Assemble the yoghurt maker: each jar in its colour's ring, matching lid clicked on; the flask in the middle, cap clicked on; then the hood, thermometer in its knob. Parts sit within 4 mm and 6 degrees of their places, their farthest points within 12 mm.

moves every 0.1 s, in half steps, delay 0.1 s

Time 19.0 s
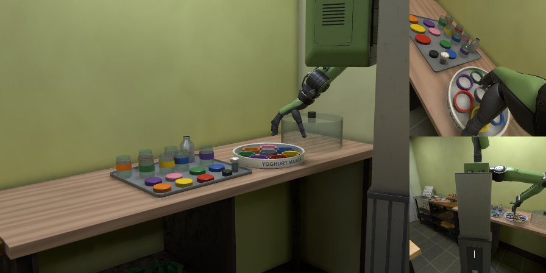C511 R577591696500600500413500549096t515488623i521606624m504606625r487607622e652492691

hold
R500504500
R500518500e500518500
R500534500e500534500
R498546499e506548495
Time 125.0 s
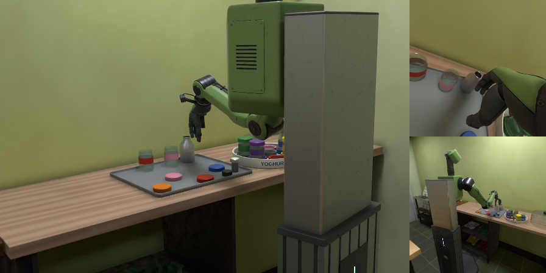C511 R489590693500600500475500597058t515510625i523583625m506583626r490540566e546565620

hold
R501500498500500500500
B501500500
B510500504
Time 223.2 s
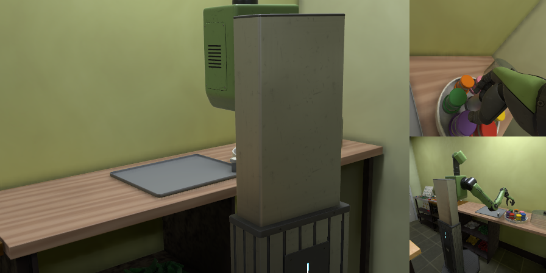C511 R542576707500600500532500595042t515518624i524575625m506575625r490540566e570564630

B500500522
R498500500 B500500528
R498500500 B500500534
B500500539
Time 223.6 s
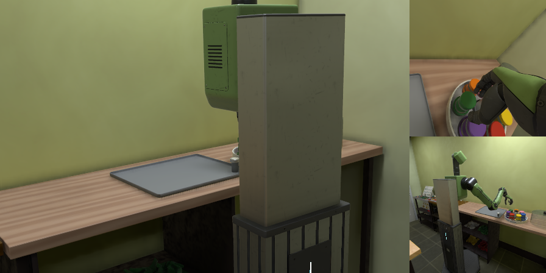C511 R531576707500600500526500597042t515518624i524575625m506575625r490540566e564564632

R498500499 B500500545
B500500550
B500500555
B500500560
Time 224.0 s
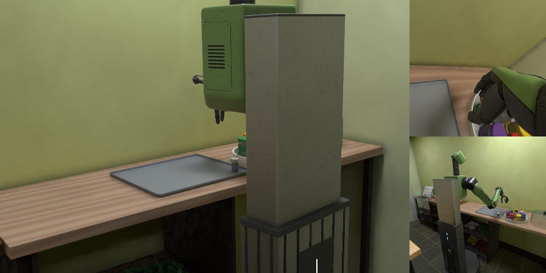C511 R505576705500600499511501599042t515518624i524575625m506575625r490540566e547564636

R498500499 B500500564
R498500499500498500500 B500500568
B500500572
B500500575
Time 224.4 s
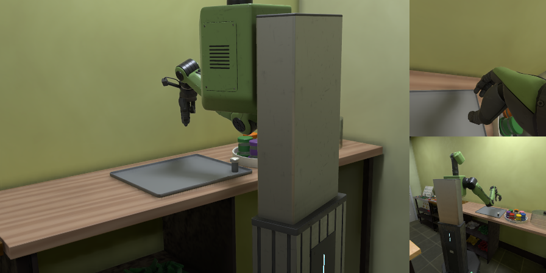C511 R472576696500600499491501600042t515518624i524575625m506575625r490540566e526564637

B500500578
B500500581
B500500583
B500500584
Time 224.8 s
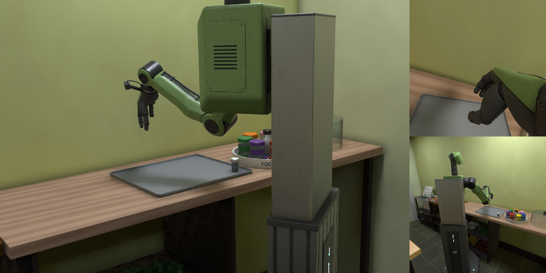C511 R440576680500600500470501595042t515518624i524575625m506575625r490540566e508564634

R499500498 B500500585
B500500586
B500500586
B500500586
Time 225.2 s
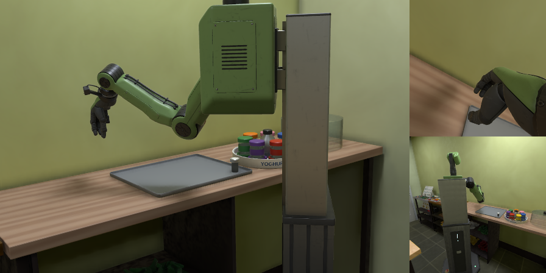C511 R406577652500600499447501585042t515518624i524575625m506575625r490540566e484564624

B500500585
B500500584
B500500583
B500500581
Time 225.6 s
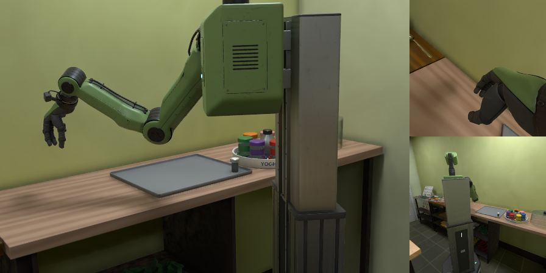C511 R380577616500600500427501569042t515518624i524575625m506575625r490540566e463564609

B500500577
B500500574
B500500571
B500500568
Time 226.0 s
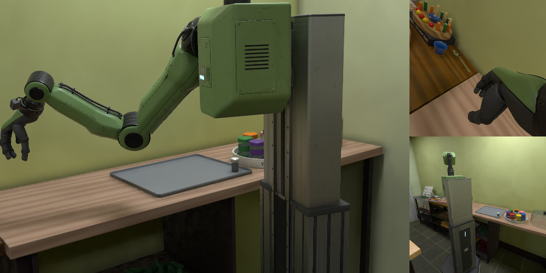C511 R364577574501600500412501547042t515518624i524575625m506575625r490540566e444564586

B500500562
B500500558
R502498502 B500500554
B500500549
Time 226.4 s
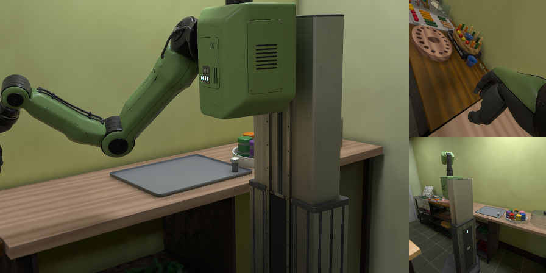C511 R360576542501600500405501530042t515518624i524575625m506575625r490540566e437564570

B500500543
R500500500 B500500537
B500500532
B500500526
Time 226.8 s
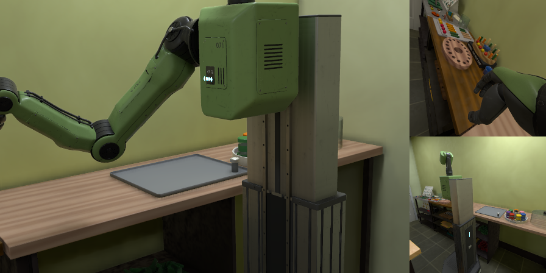C511 R361576523500600500402500519042t515518624i524575625m506575625r490540566e434564561

B500500519
B500500513
R499500502500502500500 B500500507
B498500500
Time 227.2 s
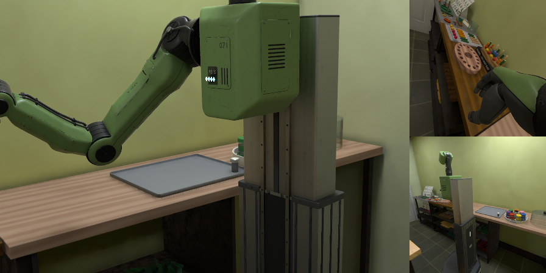C511 R362576512500600500401500513042t515518624i524575625m506575625r490540566e432564555

B493500492
B485500482
R505498504499500502500 B476501473
R506496506 B468501464
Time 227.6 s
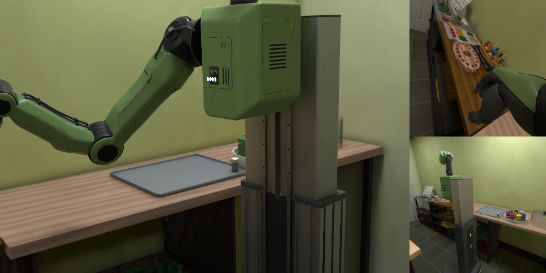C511 R363577517501600500401501516042t515518624i524575625m506575625r490540566e435564559

R504496506 B461502458
B455502451
B449503444
R502498500 B444503439
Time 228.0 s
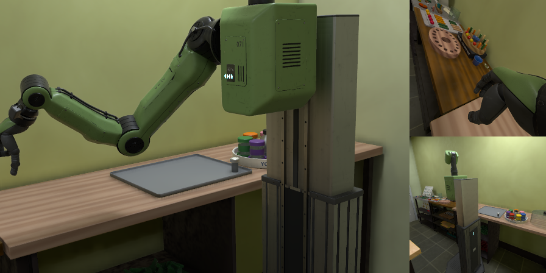C511 R375577550500600500404500528042t515518624i524575625m506575625r490540566e451564581

B439504434
R504498502 B434504429
B431505425
B430505424
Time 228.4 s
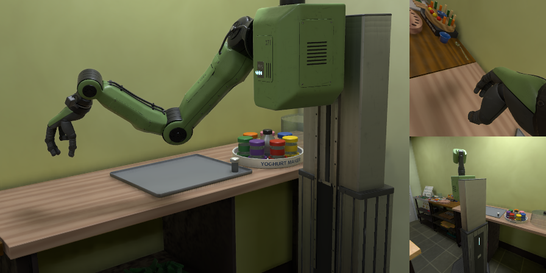C511 R402577597500600500412500547042t515518624i524575625m506575625r490540566e483564612

B429505423
B429506422
B430506422
B431505426
